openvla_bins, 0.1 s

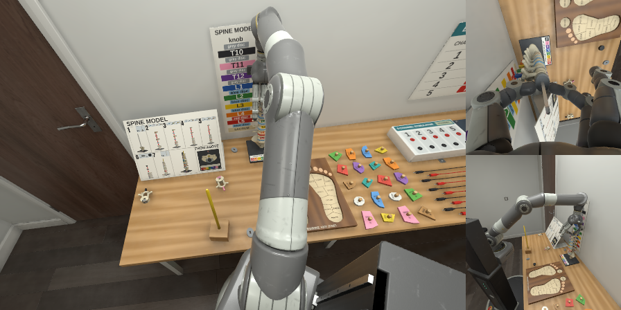R 124 -215 872, 6 71 70, -10 70 -70, 21, tips 0 -25 158, 30 95 177, 0 19 161, -30 95 176. Base. Camera 858, -8 -63 -77

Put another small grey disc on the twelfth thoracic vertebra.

128 128 128 128 128 128 10 128 128 128 128 128 128 128 128 128 128 128 128 128 128 128
